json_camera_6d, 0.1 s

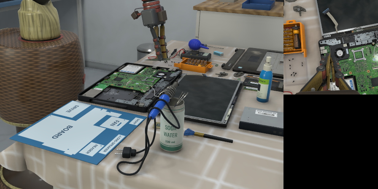R 73 -148 1337, 20 94 26, -52 33 -79, 1. Base. Camera 457, 1 -92 -39
{"arm": {"position": [0.073, -0.148, 1.337], "rotation": [0.834, -0.022, -0.552, -0.515, 0.328, -0.792], "gripper": 0.001}, "base": [0.000, 0.000, 0.000]}

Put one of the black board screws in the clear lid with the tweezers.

{"arm": {"position": [0.074, -0.153, 1.349], "rotation": [0.952, -0.111, -0.285, -0.225, 0.376, -0.899], "gripper": 0.000}, "base": [0.000, 0.000, 0.000]}
